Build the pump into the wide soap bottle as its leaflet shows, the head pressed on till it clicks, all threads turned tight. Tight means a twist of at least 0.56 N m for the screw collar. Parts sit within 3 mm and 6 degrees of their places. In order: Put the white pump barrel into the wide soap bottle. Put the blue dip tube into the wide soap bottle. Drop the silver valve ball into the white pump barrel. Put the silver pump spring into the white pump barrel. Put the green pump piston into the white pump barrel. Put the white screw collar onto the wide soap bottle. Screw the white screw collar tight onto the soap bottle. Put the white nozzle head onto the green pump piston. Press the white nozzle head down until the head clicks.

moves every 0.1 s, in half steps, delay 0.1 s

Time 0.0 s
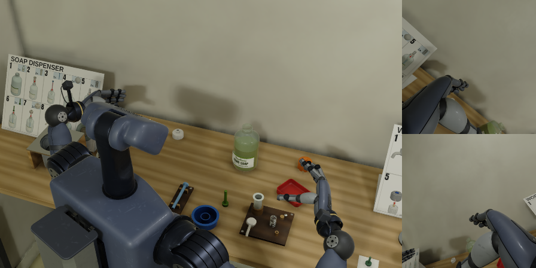C539 R560749506428518567557460572096t515488623i521606624m504606625r487607622l472604602e546794398 L433756606598518508510488401096t515512623i521394624m504394625r487393622l472396602e396813534

hold
R500496500 L500496500
R500486500e500486500 L500486500e500486500
R500474500e498474499 L500474500e501472498
R500462500e500462500 L498462499e501462498
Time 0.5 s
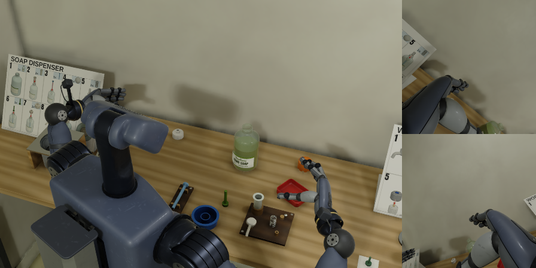C539 R560747506428518567557460572096t515488623i521606624m504606625r487607622l472604602e547792398 L433754606598518508510488401096t515512623i521394624m504394625r487393622l472396602e395812535

R500454500e503456499 L498454499e498456503
R500448500e506452499 L500446500e495452509
R500452500e503456499 L500452500e497456505
R500458500e500460500 L500458500e500460500
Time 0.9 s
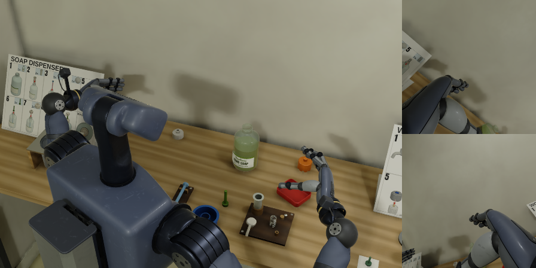C539 R560737506428518567557460572096t515488623i521606624m504606625r487607622l472604602e547783398 L433743606598518508510488401096t515512623i521394624m504394625r487393622l472396602e395802535

R498460499e500460500 L500460500e501460498
R498458499e500460500 L500460500e501460498
R500458500e500460500 L500460500e500460500
R500460500e500460500 L500460500e500460500
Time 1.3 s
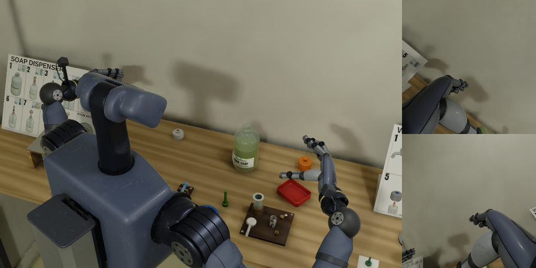C539 R560728506428518567557460572096t515488623i521606624m504606625r487607622l472604602e547774398 L433734606598518508510488401096t515512623i521394624m504394625r487393622l472396602e395793536

R500462500e500460500 L500460500e500460500
R500460500e500460500 L500460500e500460500
R500460500e500460500 L500460500e500460500
R500460500e500460500 L500460500e501460498
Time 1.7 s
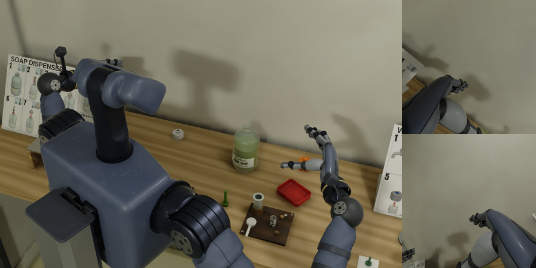C539 R560719506428518567557460572096t515488623i521606624m504606625r487607622l472604602e548765398 L433726606598518508510488401096t515512623i521394624m504394625r487393622l472396602e395785536

R500462500e497460501 L500460500e501460498
R500468500e494464501 L500466500e504462493
R500478500e493472500 L500478500e506470487
hold
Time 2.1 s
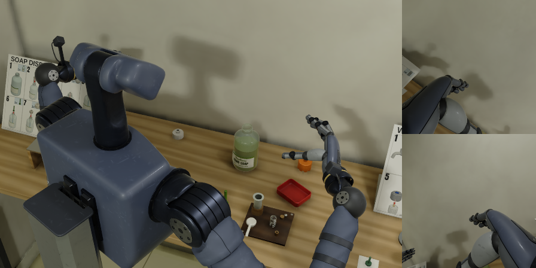C539 R560711506428518567557460572096t515488623i521606624m504606625r487607622l472604602e547757398 L433718606598518508510488401096t515512623i521394624m504394625r487393622l472396602e395776535

hold
hold
hold
hold
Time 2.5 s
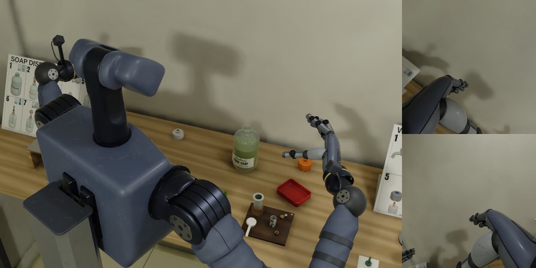C539 R560711506428518567557460572096t515488623i521606624m504606625r487607622l472604602e546755398 L433718606598518508511488401096t515512623i521394624m504394625r487393622l472396602e396774534

B501500500
B509500500
B524500500
R506502506 B539500500
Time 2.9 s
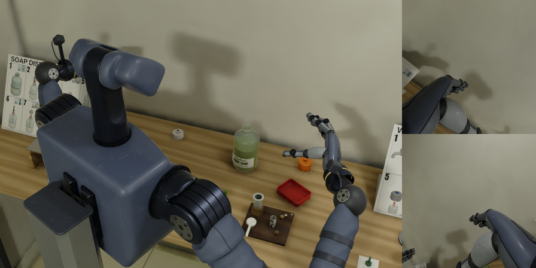C539 R561710507428518567557460571096t515488623i521606624m504606625r487607622l472604602e547755399 L434717607598518508510488401096t515512623i521394624m504394625r487393622l472396602e397774535

B549500499
B551500499
B545500499
B532500500
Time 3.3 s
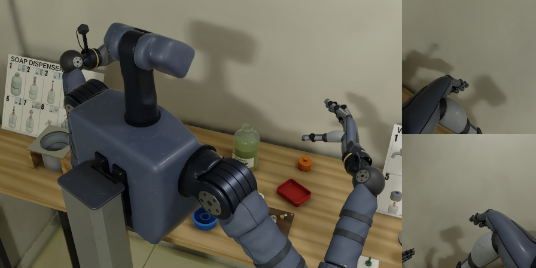C539 R577711524428518567558461572096t515488623i521606624m504606625r487607622l472604602e560755413 L450718624598519508510487401096t515512623i521394624m504394625r487393622l472396602e409774549

B516500500
hold
hold
hold
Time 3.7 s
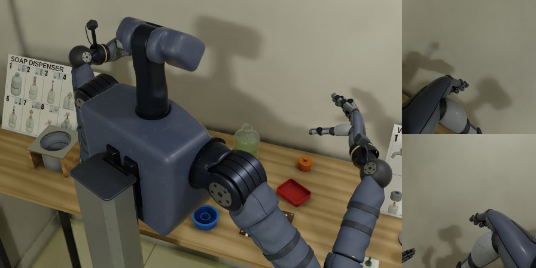C539 R580711527428518567557460572096t515488623i521606624m504606625r487607622l472604602e566755420 L453717628598518508510488401096t515512623i521394624m504394625r487393622l472396602e415774556

hold
hold
hold
hold
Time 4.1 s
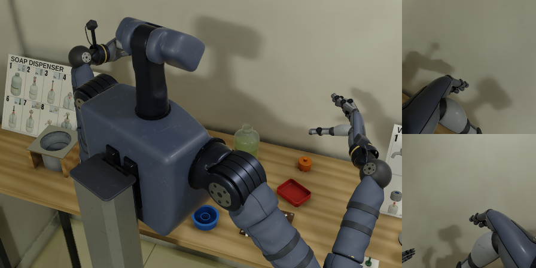C539 R580711528428518567558461572096t515488623i521606624m504606625r487607622l472604602e566755419 L454718628598518508510488401096t515512623i521394624m504394625r487393622l472396602e415774556

hold
hold
hold
Li499500500m500504500
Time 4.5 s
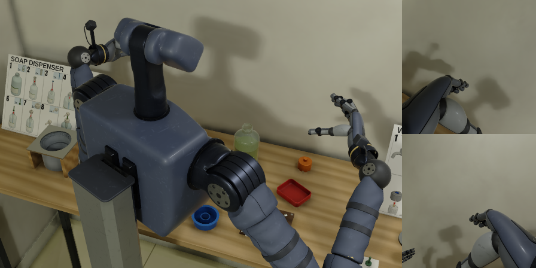C539 R579711527428518567558460571096t515488623i521606624m504606625r487607622l472604602e566755419 L453717627598518508510488401096t515512623i521394624m504394625r487393622l472396602e415774556

Li498500500m500524497r500516501l500505502
Li496500500m501550480r500543492l502529507
Li495500500m502554456r502561465l506557491
Lm502533457r503546448l507557463
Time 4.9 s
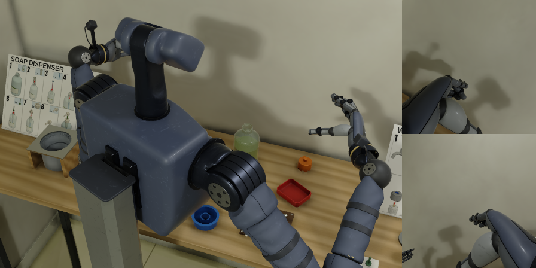C539 R580711527428518567558460571096t515488623i521606624m504606625r487607622l472604602e566755419 L453717628598518508510488401082t515512623i518395624m505435613r487427618l473416609e415774556

Lm501511475l504531455
Lm500502493l501507469
Lm500501495l500500490
L500500500t500498501i500502501r500500496l501500495
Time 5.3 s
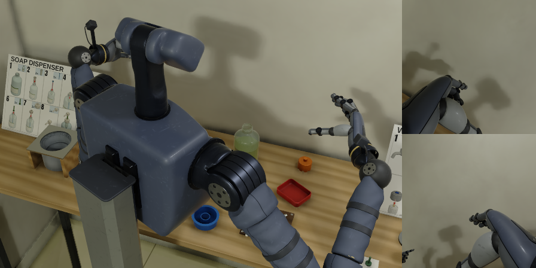C539 R580711528428518567558460572096t515488623i521606624m504606625r487607622l472604602e566755419 L453717628598518508510488401071t515512623i515396624m506456578r490460570l478461563e415774556

L509510501501502503500t500490501i500511501
L521524501501502506500t500488501i500512501l500499498
L540548504502504508500t500487501i500511500
L558568505504508512500i500510500
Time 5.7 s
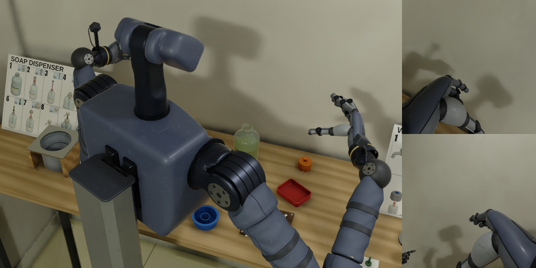C539 R579711528428518567558460571096t515488623i521606624m504606625r487607622l472604602e566755419 L456721628598521507509489401056t515503624i515408626m506457574r490460567l479461560e416775555

L570576501505510515500i500510500
L576578495504508517500t500497498i500504500e501510456
L578574487502506515500t500492499i500504499e481506455
L579570476503506514500t500499500i500502500e473502460
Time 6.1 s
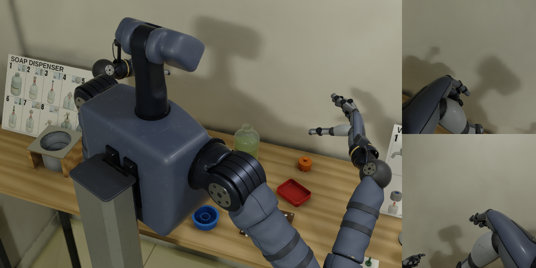C539 R580711528428518567558460571096t515488623i521606624m504606625r487607622l472604602e566755419 L472738627595532501504492400043t515494625i515417626m506457574r490460567l479461560e419778546

L581566468504508512500t500486500i501518498m500500498r500499498l500500499e470500465
L582562462503506511500t500496500i500501500m501500500r500500499l501500500e475498473
L581558456503506511500m500500501e484498476
L581556449503506511500t500502500i499491501r500500501l500500501e485498482
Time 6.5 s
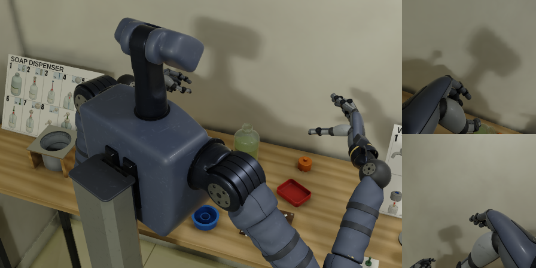C539 R580711527428518567558460571096t515488623i521606624m504606625r487607622l472604602e566755419 L490753620592540497499495400029t515485625i516426625m507457573r490460565l479461559e414778538

L576556441502506513500e488498481
L570552435503506511500e495500481
L566550428503506511500e496500479
L562548423503506511500e499500478
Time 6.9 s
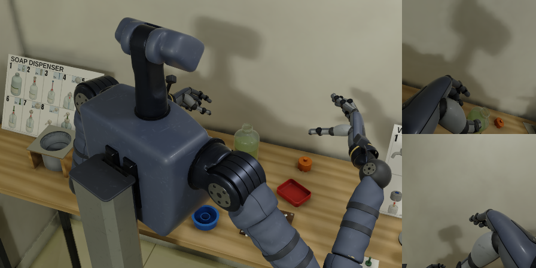C539 R580711528428518567558460572096t515488623i521606624m504606625r487607622l472604602e566755419 L506765607588548494495497400034t515487625i515419626m506457575r490460566l479461560e412778534

L559546419503508511500e497498482
L556548417503508511500e492498490
L551550417503506511500e496500491
L546554418503506511500e501500491
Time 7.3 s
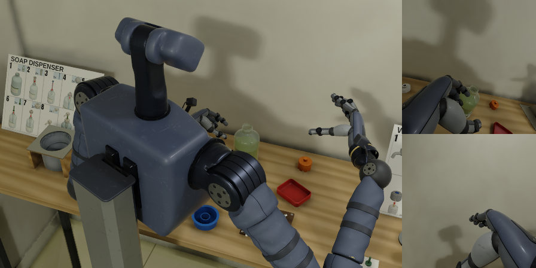C539 R580711527428518567558460571096t515488623i521606624m504606625r487607622l472604602e566755419 L518776589583555491490498401034t515487625i515419626m506457575r490460566l479461560e411778530

L545560420504508512500e502500497
L544566421503508514500e508502498
L541570426502508513500e510502506
L537574429502508513500e511502509
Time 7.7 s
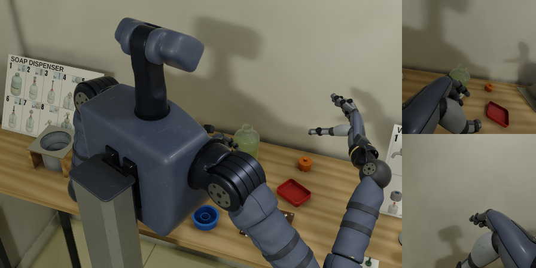C539 R580711527428518567558460571096t515488623i521606624m504606625r487607622l472604602e566755419 L528789571577563488485499401034t515487625i515419626m506457575r490460566l479461560e412778528

L533572436503506511500e513504513
L530566441503506511500e518506513
L521552454502506508500e516504517
L513532471501504506500e512502512
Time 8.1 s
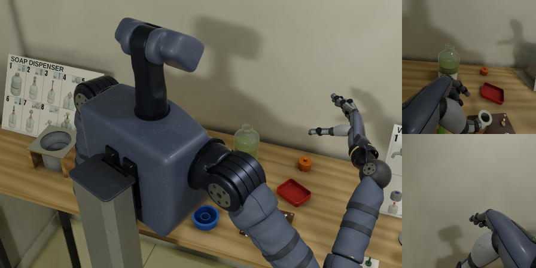C539 R580711527428518567558460571096t515488623i521606624m504606625r487607622l472604602e566755419 L535805557571569486480500402034t515487625i515419626m506457575r490460566l479461560e415779530

L506516487e507500504
Le503500502
hold
hold
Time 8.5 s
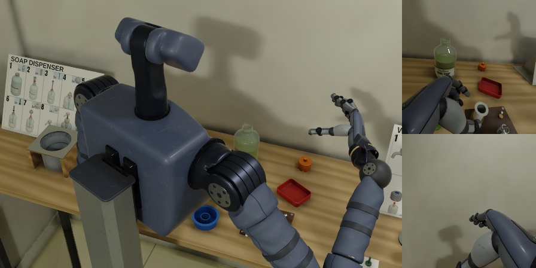C539 R580711527428518567558460571096t515488623i521606624m504606625r487607622l472604602e566755419 L536808555569571485479500402034t515487625i515419626m506457575r490460566l479461560e417779532

L508510498e509502512
L519520495e519502523
L528528493e528504512
L532532494e533504497
